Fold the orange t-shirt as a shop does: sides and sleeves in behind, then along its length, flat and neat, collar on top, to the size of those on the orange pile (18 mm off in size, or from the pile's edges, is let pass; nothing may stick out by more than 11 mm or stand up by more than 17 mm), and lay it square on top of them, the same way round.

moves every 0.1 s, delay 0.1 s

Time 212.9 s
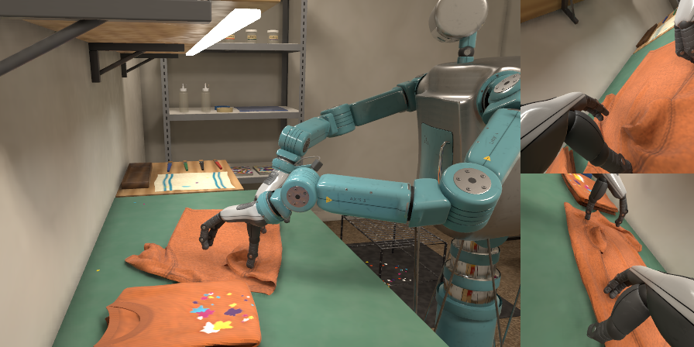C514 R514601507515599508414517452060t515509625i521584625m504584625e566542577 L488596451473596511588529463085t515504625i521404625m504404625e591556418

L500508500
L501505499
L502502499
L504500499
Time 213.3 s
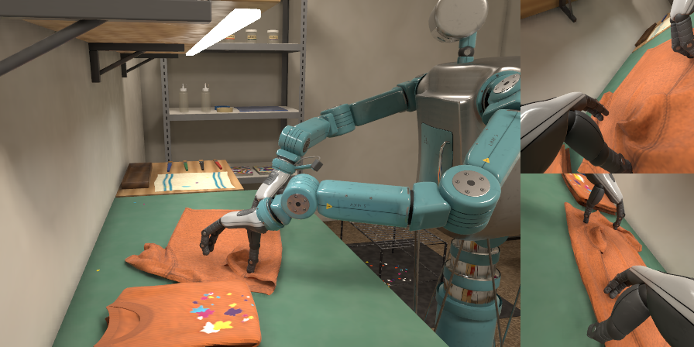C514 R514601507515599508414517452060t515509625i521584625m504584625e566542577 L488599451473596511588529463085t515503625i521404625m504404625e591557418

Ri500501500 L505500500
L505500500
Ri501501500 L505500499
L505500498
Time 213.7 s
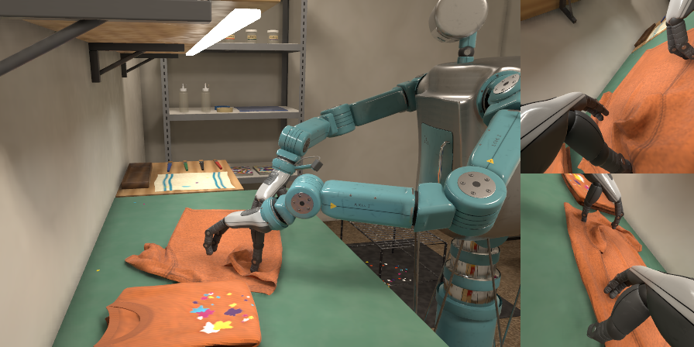C514 R514601507515599508414517452060t515509625i521584625m504584625e566542577 L490599451473596511588529463085t515503625i521404625m504404625e592557417

L505500499t500500499
L505501499
L505501499
L504500499
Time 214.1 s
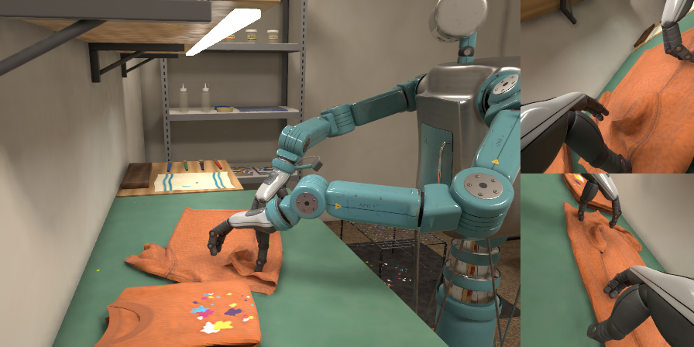C514 R514601507515599508414517452060t515509625i521584625m504584625e566542577 L492599450473596511588529463084t515503624i521404625m504404625e594557415

L503500500
hold
L500500500
Lt500501501
hold
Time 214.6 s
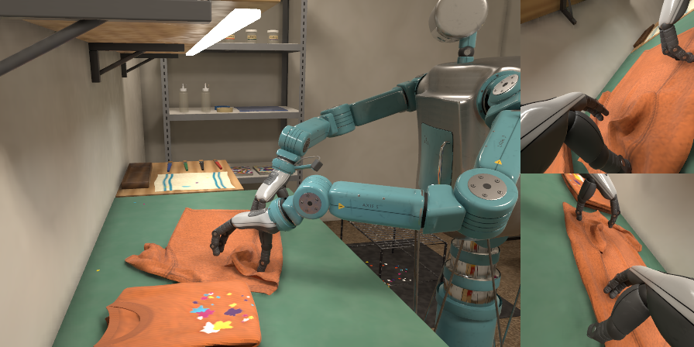C514 R514601507515599508414517452060t515509625i521584625m504584625e566542577 L493599450473596511588529463084t515503624i521404625m504404625e596558414

Ri499500500 L500500500
Lt501500500
hold
L501500499
L503500499
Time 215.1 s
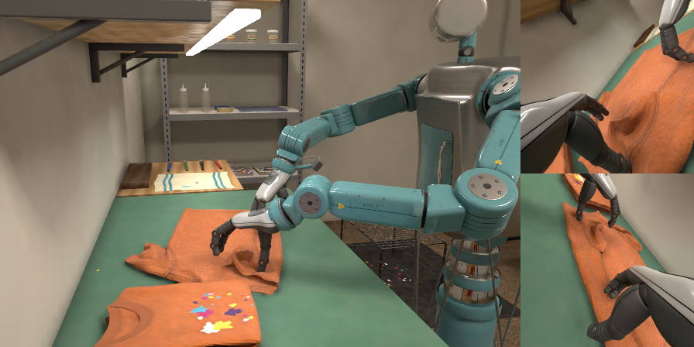C514 R514601507515599508414517452060t515509625i521584625m504584625e566542577 L493599450473596511588529463084t515503625i521404625m504404625e596557414

L504501498
Rm501501500 L504501498
L505501498
Ri501500500 L506500497
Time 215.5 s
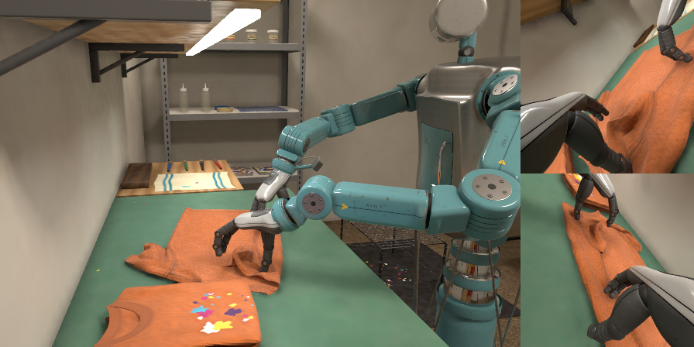C514 R514601507515599508414517452060t515509625i521584625m504584625e566542577 L495599450473596511588529463084t516503625i521404625m504404625e597557413

L506500497t500501499
L505501498
Ri500501499m500501500 L505501498
R500501500 L505501497t499502500
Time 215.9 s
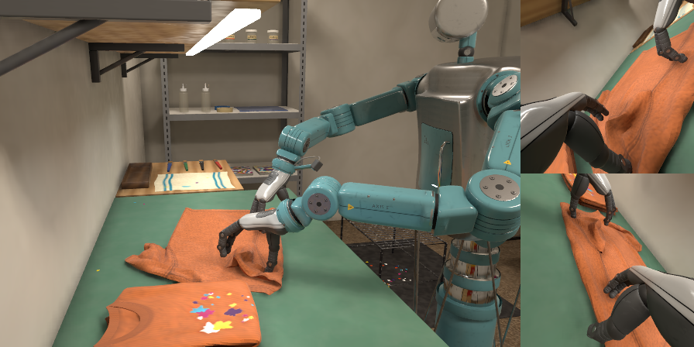C514 R514601507515599508414517452060t515509625i521584625m505584625e566542577 L497599448473596511588529463084t516503624i521404625m504404625e599557411

Rm499501500 L504500498
L503500499
L502497499
Ri500500501 L500493500
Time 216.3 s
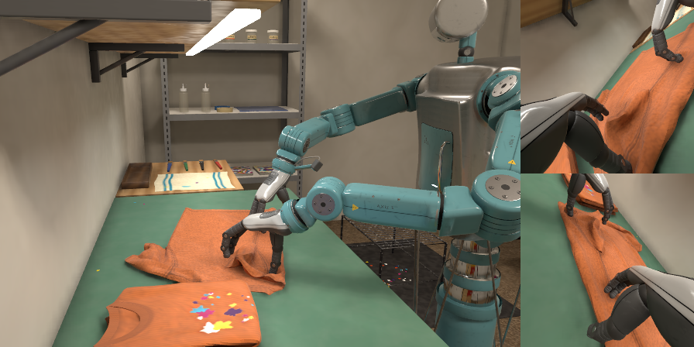C514 R514601507515599508414517452061t515509625i521585624m504585625e566542577 L499599448473596511588529463085t515504624i521404625m504404625e601557410

L499489501t500499500
Rm500500501 L498488501
L498487501
L497488502
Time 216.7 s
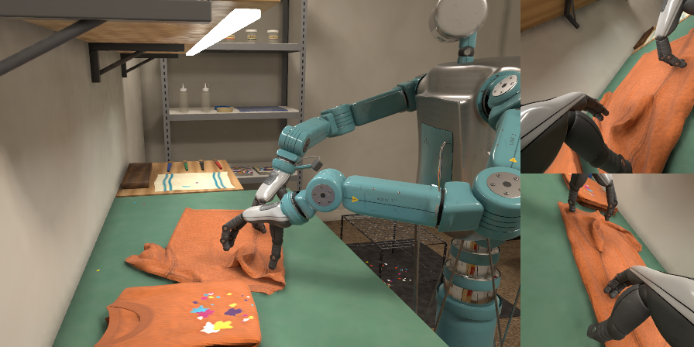C514 R514601507515599508414517452060t515509625i521584625m504584625e566542577 L499594448473596511588529463085t515503624i521404625m504404625e600556409

L498492502
hold
hold
hold
Rm499501500 L493498503
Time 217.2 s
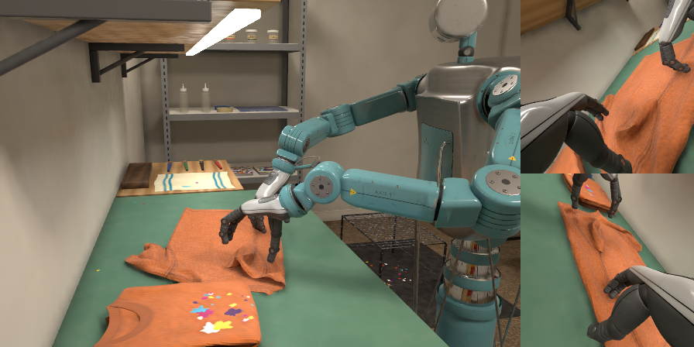C514 R514601507515599508414517452060t515509625i521584625m504584626e566542577 L498591449473596511588529463085t515503624i521404625m504404625e600555409

L486496505
L482495507
L480495509
Rm500501500 L478495510
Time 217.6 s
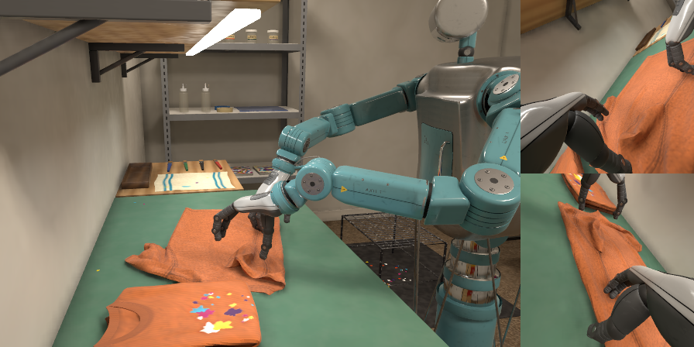C514 R514601507515599508414517452060t515509625i521584625m504584626e566542577 L493590450473596511588529463085t515503624i521404625m504404625e595555413

L477496509
L478497509
L480498509
L484499508
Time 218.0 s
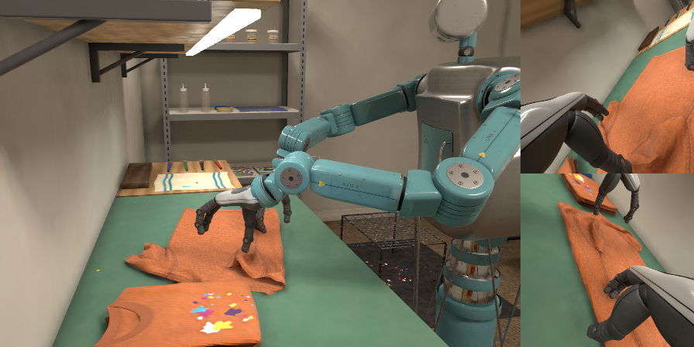C514 R514601507515599508414517452060t515509625i521584625m504584625e566542577 L484588454473596511588529463085t515503624i521404625m504404625e587554420

Rm500501500 L488500507
L492501507
L494504506
L495507505
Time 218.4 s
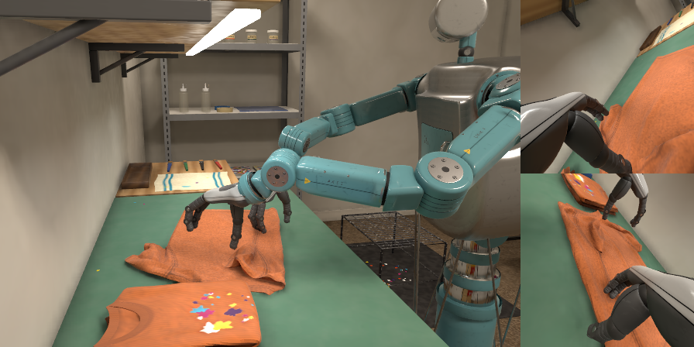C514 R514601507515599508414517452060t515509625i521584625m504584625e566542577 L479588458473596511588529463085t515503624i521404625m504404625e582553426

L496509504
L497511504
Rm501501500 L498513504
L498514502
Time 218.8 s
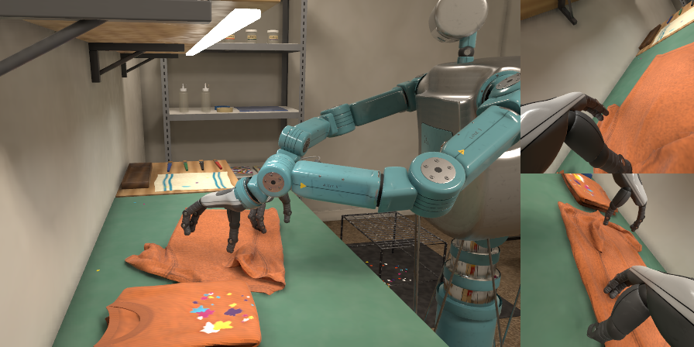C514 R514601507515599508414517452060t515509625i521584625m504584625e566542577 L477591460473596511588529463085t515503624i521404625m504404625e580553429

L499514501
L499512501
Ri499500500 L499510500
L498506501
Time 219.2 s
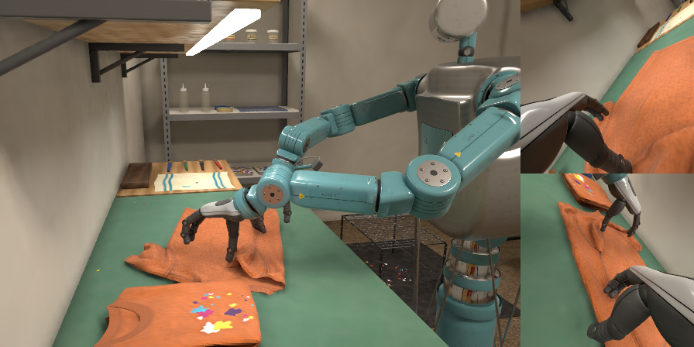C514 R514601507515599508414517452060t515509625i521584625m505585625e566542577 L476597461473596511588529463085t515503624i521404625m504404625e580555431

Rm499500500 L497502502
L496500503
L496500504
L495500504
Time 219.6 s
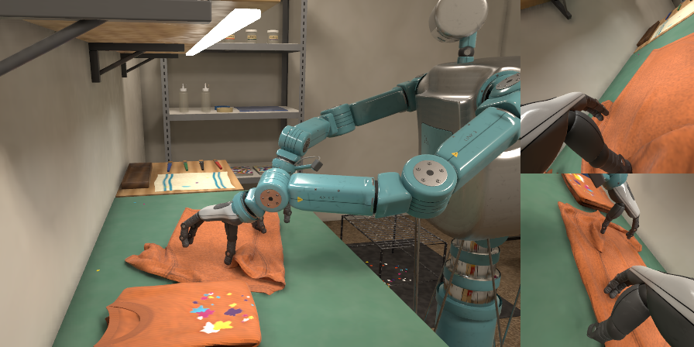C514 R514601507515599508414517452060t515509625i521584625m504584625e566542577 L475599461473596511588529463085t515503624i521404625m504404625e579555433

Ri500501500 L495500504
L494500504
Ri501501500 L494500504
L495500504
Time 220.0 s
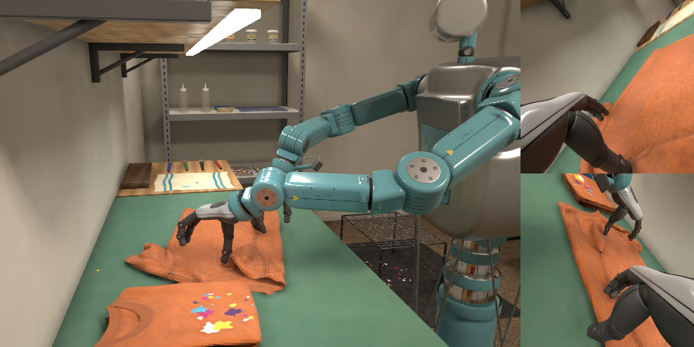C514 R514601507515599508414517452060t515509625i521584625m504584625e566542577 L473599463473596511588529463085t515503624i521404625m504404625e577554436

L495501504
L495501503
L495500504
L496500504
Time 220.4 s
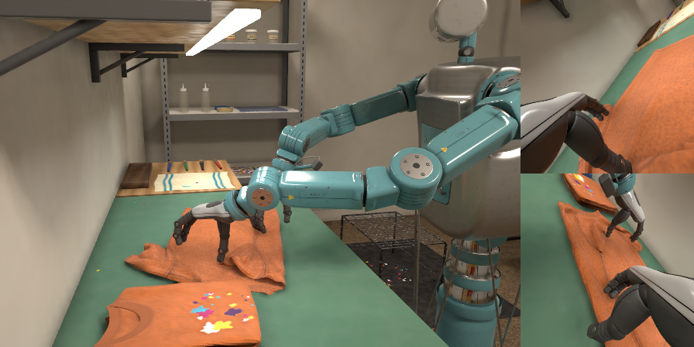C514 R514601507515599508414517452060t515509625i521584625m504584625e566542577 L471599465473596511588529463085t515503624i521404625m504404625e575553439

Rm501500501 L497500502
L498497501
L498494501
L499491501
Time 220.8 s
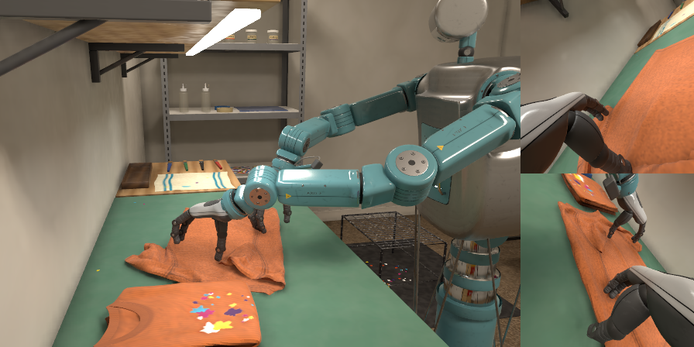C514 R514601507515599508414517452060t515509625i521584625m504584626e566542577 L470598466473596511588529463085t515503624i521404625m504404625e574552441

L499489500
Rm500501500 L499488500
Rm499501500 L499489500
L500491501
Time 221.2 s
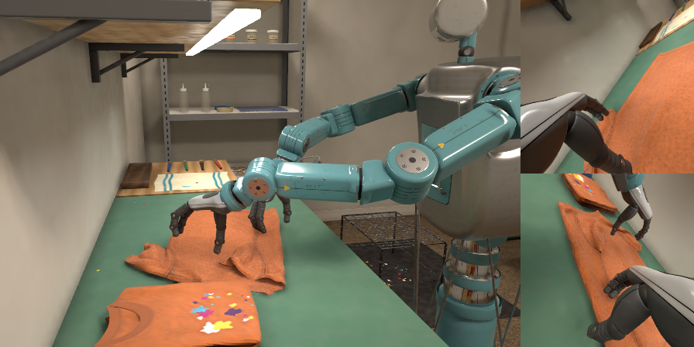C514 R514601507515599508414517452060t515509625i521584625m505584626e566542577 L469594466473596511588529463085t515503624i521404625m504404625e573551440

L500492500
Ri499500500 L499495500
hold
hold
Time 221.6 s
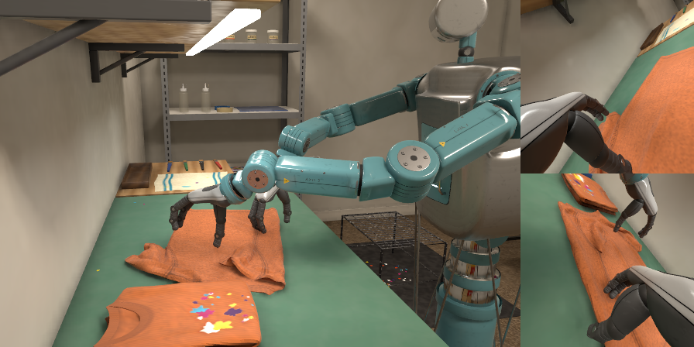C514 R514601507515599508414517452060t515509625i521584625m504584626e566542577 L469590466473596511588529463085t515503624i521404625m504404625e573550439

hold
L503501497
L506502494
L507503492e507503487
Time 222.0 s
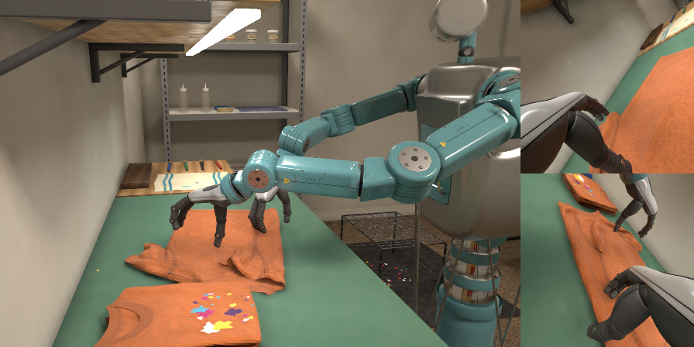C514 R514601507515599508414517452060t515509625i521584625m504584625e566542577 L470590466473596511588529463085t515503624i521404625m504404625e574550438

Ri501500500m500501500 L507505492e507502488
L507506493
L506506495
L504507496
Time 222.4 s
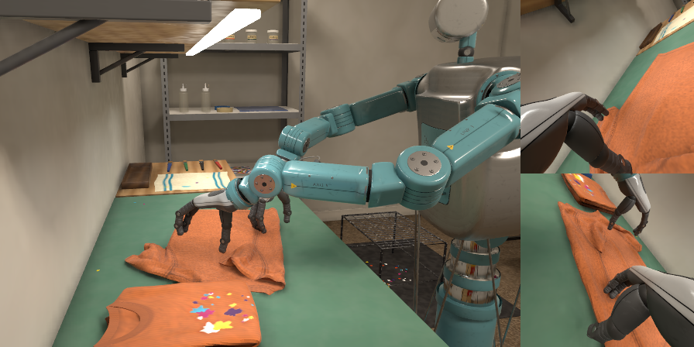C514 R514601507515599508414517452060t515509625i521584625m504584625e566542577 L473592462473596511588529463085t515503624i521404625m504404625e576551434

L502509497
L502510499
L501510500
L500509500
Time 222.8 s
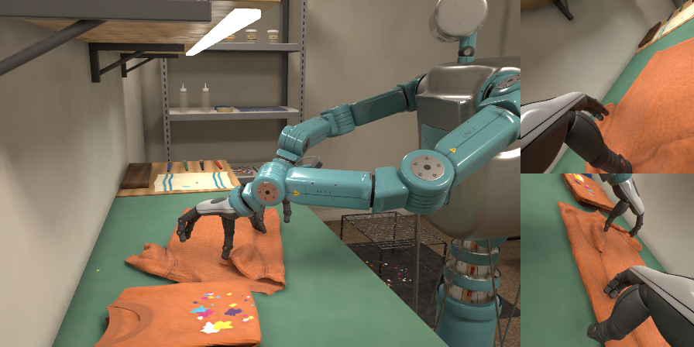C514 R514601507515599508414517452060t515509625i521584625m504584625e566542577 L474596462473596511588529463085t515503624i521404625m504404625e578553433

L500508500
Rm500501500 L499505500
L497502500
L496500501
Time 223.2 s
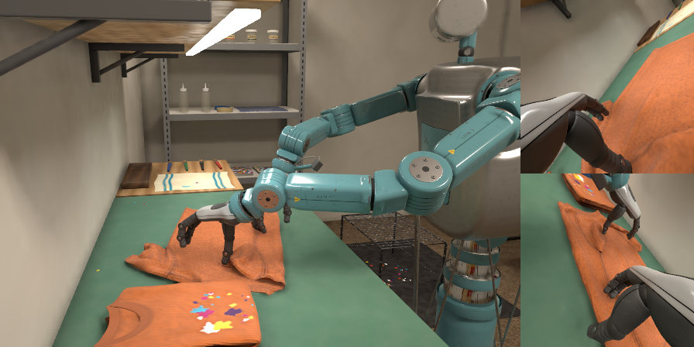C514 R514601507515599508414517452060t515509625i521584625m504584625e566542577 L474599461473596511588529463085t515503624i521404625m504404625e578554434

Ri499501501 L495501502
L494501502
L494500502
Ri500501500 L493500502
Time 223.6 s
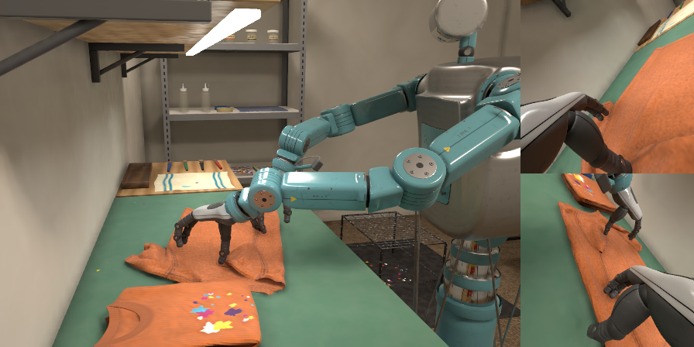C514 R514601507515599508414517452060t515509625i521584626m504585625e566542577 L472599462473596511588529463085t515504624i521404625m504404625e576553437

Ri500501499m501500500 L493501502
L494501502t501499501
L495500502
L495500501t501498501
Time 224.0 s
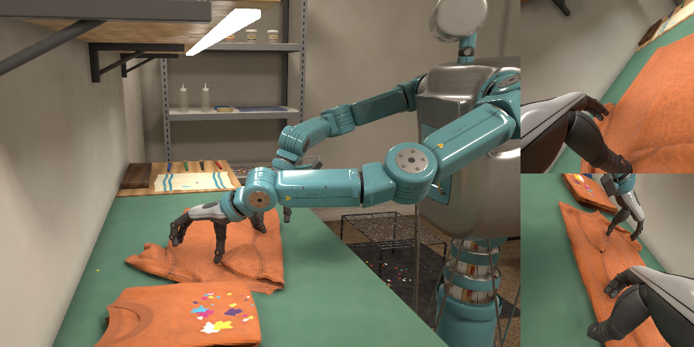C514 R514601507515599508414517452060t515509625i521584625m505585625e566542577 L469599463473596511588529463086t515505624i521404625m504404625e573551440

L496500501
R500499500 L497498501
R500496500m499500500 L498494501t500498500
R500493500 L499491501
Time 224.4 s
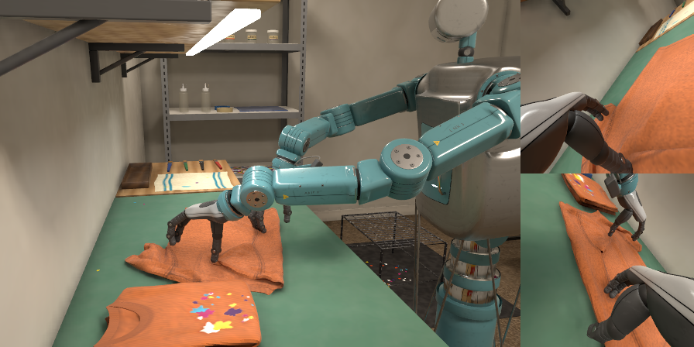C514 R514600507515599509414517452061t515509625i521585625m505585625e566542577 L468598463473596511588529463085t516503625i521404625m504404625e572549443

R500491500 L500489501t500500499
R500491500i500499500 L500488500
R500491500 L499488500
R500492499 L499490501t499501500
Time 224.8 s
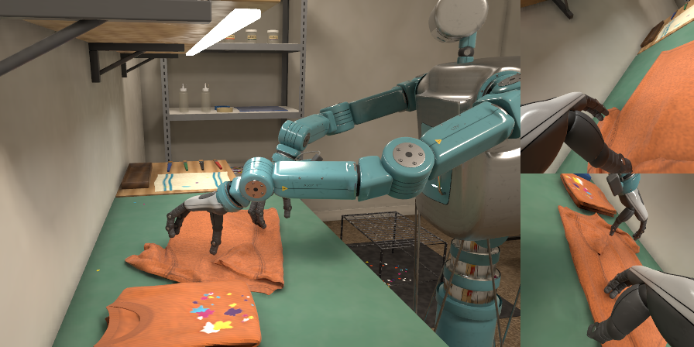C514 R514597507515599509414517452061t515509625i521585625m504585625e566540577 L468593464473596511588529463084t516502624i521404625m504404625e572549441

R500494499 L499491501
R500497500
L500499500
hold
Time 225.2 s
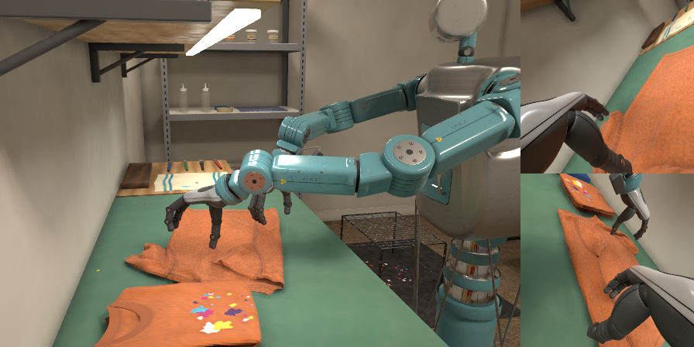C514 R514595507515598509414517452060t515509625i521584625m504585625e566539578 L467590464473596511588529463085t515503624i521404625m504404625e572547440

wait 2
L502500500
L503500499 B502500499
L504500498 B504501498
L505501498500499500500 B505501498
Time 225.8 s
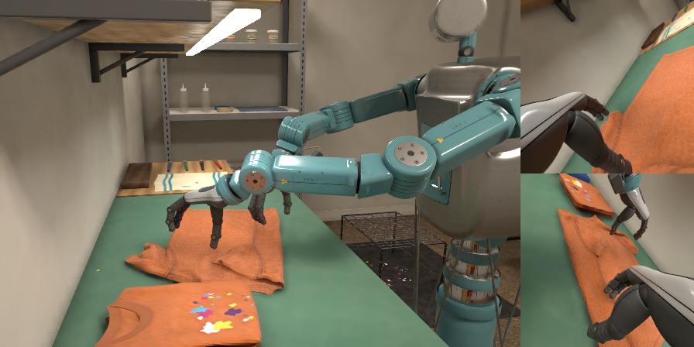C514 R514595508515599509414517452060t515509625i521584625m504585625e565539578 L468590464473596511588529463085t515503624i521404625m504404625e572548439

L508501497 B506501497
L510500496 B507501496
L511499496500499500500 B509502496
L512500495 B510502495
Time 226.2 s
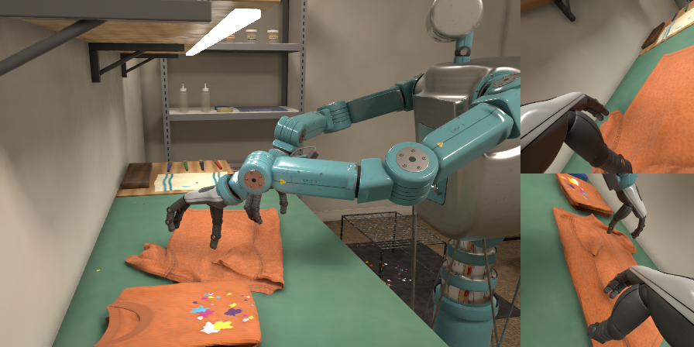C514 R511595508515599508414517453060t515509625i521584625m504585625e563539578 L468590464473596511588529463085t515503624i521404625m504404625e571550435

L513501495500499500500 B511502495
L515501495500499500500 B512502494
L516500494 B512503494
L517500493500499500500 B513503493
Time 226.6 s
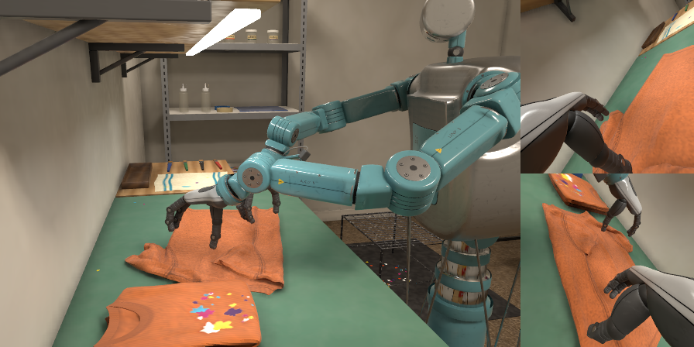C514 R506595510515599508413517454060t515509625i521584625m504585625e559539579 L468590464473596511588529463085t515503624i521404625m504404625e570553429

L518500493500498500500 B514503493
L519500494e515501481 B515503493
L519500493501499499500 B515503492
L520500492501498499500 B516503492
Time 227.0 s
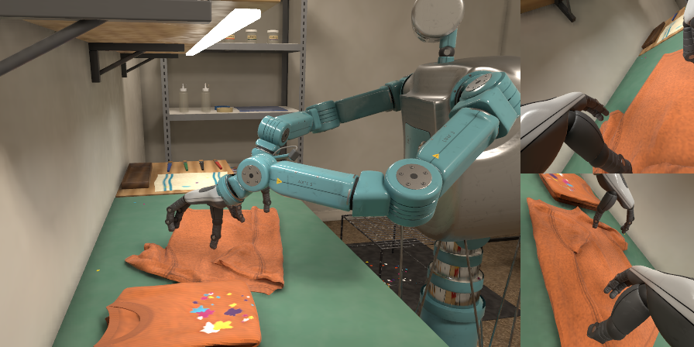C514 R499595512515599508412517456060t515509625i521584625m504585625e554539580 L468590464473596511588529463085t515503624i521404625m504404625e568555422

L520500492500498500500 B516503492
L520501493500498500500 B516503492
L520500493 B516503492
L521500493500499500500 B516503492
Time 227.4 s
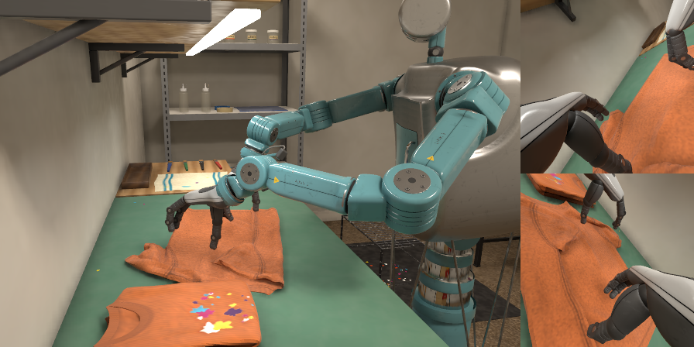C514 R492595515516598507411517458060t515509625i521584625m504585625e549539581 L468590464473596511588529464085t515503624i521404625m504404625e566556415

L520501492500499500500 B516503492
L519500492500498500500 B516503492
L519500493 B515503493
L518500494500499499500 B514503493
